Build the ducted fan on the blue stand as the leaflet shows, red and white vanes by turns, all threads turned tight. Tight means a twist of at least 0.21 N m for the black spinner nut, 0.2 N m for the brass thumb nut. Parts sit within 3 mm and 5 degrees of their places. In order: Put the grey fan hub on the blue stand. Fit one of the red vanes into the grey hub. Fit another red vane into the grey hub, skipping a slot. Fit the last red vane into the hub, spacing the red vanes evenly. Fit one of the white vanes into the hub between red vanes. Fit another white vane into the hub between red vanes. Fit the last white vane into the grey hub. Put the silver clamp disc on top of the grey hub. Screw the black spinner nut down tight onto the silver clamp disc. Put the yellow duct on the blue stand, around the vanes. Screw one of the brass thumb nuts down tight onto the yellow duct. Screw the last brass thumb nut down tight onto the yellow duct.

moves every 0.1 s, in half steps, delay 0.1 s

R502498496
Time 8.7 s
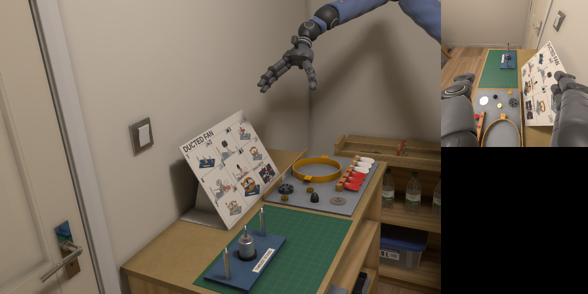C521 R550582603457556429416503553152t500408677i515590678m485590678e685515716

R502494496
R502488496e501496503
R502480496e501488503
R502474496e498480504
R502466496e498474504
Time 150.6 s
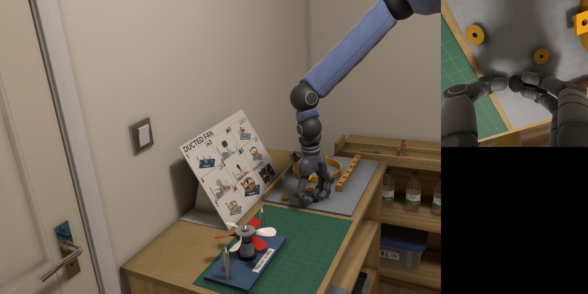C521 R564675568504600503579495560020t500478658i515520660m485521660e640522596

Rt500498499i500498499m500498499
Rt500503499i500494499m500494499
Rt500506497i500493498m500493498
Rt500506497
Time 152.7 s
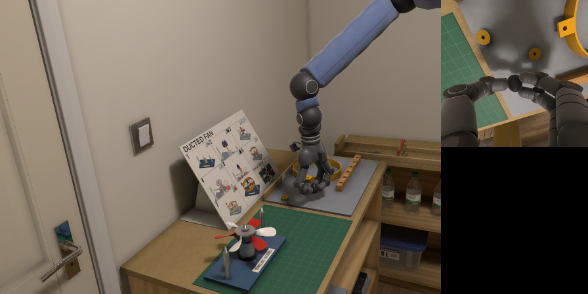C521 R563665568504600504579495561017t500478658i515518660m485518660e642517598

R491408482501474498500e505456503
R469406459501458498500e478456495
R446418434501446498500e447460486
R431444412501442498500e414470475
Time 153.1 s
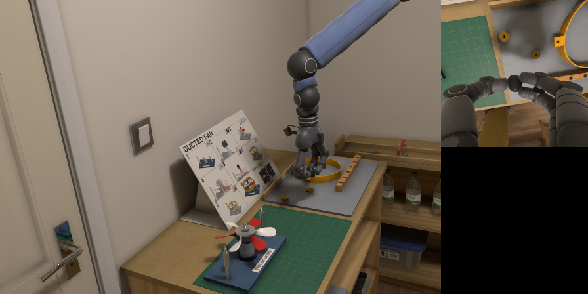C521 R557645560502600505559495580017t500478658i515518660m485518660e639506597

R423468401501440498500e397482464
R417480399500440500500e392486460
R424490400498440499500e398494454
R421484400500440500500e398488449
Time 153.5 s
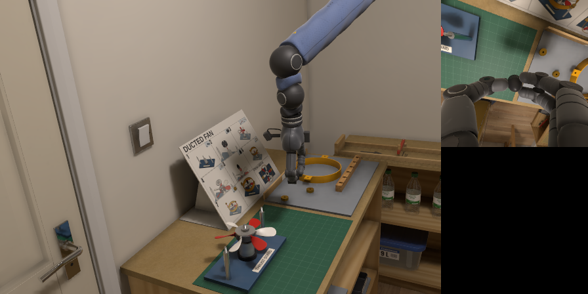C521 R540640540501600506519494598017t500478658i515518660m485518660e617501588

R425488400500440500500e405498448
R421480400499440502500e404488441
R424486400499442502500
R422488399499442502500
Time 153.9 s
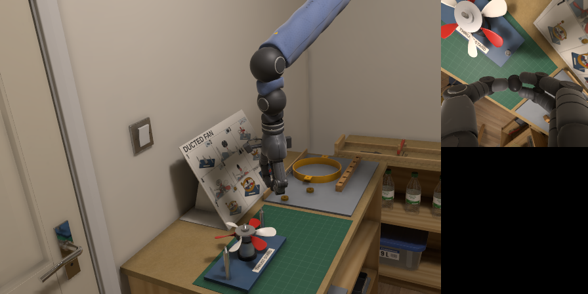C521 R523638519498600506475494597017t500478658i515517660m485518660e595499576

R421490400500442500500
R429506411500450500500
R442522425499462502500
R468532454499480502500
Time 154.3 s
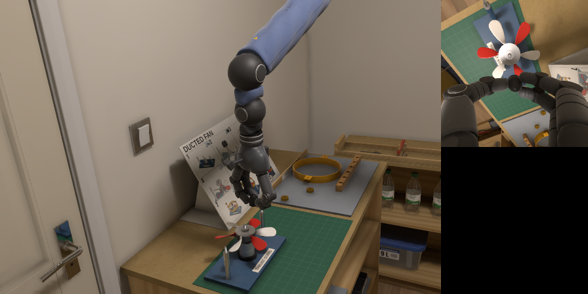C521 R509639502497600505444494583017t500478658i515517660m485518660e581499565

R490530481499494502500
R501520498
hold
hold
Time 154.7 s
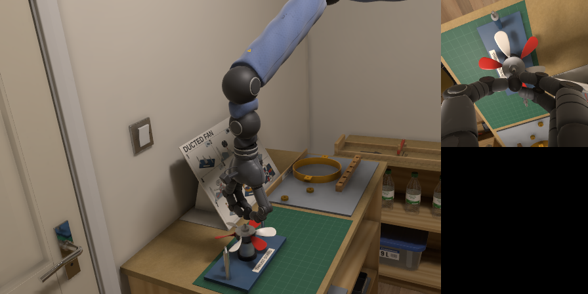C521 R506645499496600505440494579017t500478658i515517660m485518660e576503560

hold
hold
hold
hold
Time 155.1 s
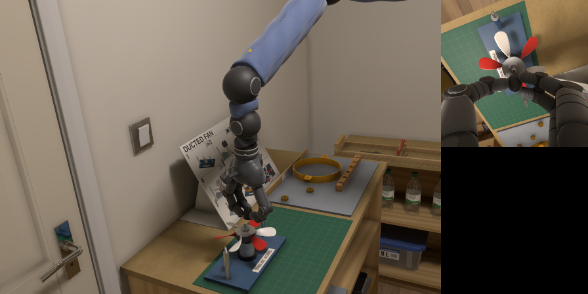C521 R506644499496600505440494579017t500478658i515517660m485518660e576503560

hold
R494498490
R486500484
R485506481503500499500
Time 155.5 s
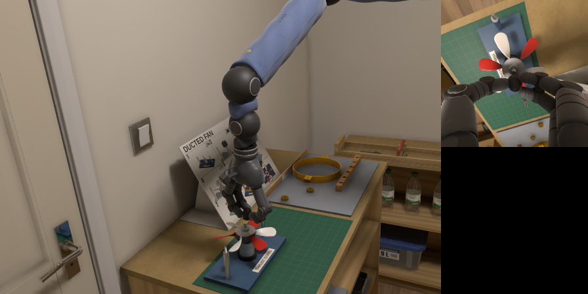C521 R505645497496600504440494579017t500478658i515517660m485518660e575504558

R489512487
R495510493
R502506496t500506498i500493497m500494497e498504499
R504502497e498500499
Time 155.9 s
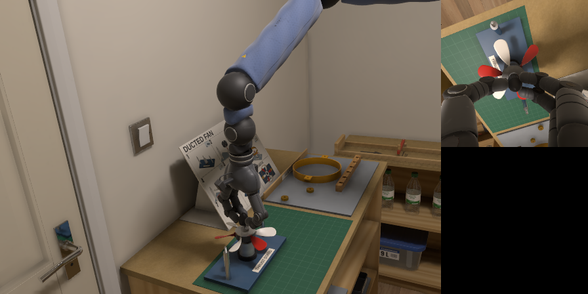C521 R503647496496600505440493580017t500478658i515517660m485518660e573505556

R502502496
R501504498
R501502498
R501500498
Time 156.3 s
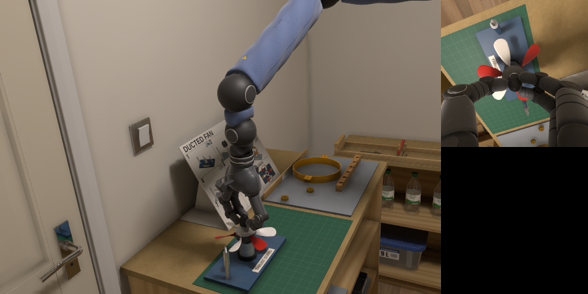C521 R503648496496600505440493579017t500478658i515517660m485518660e572505556

Rt500505499i500494497
hold
Rt500505498
hold
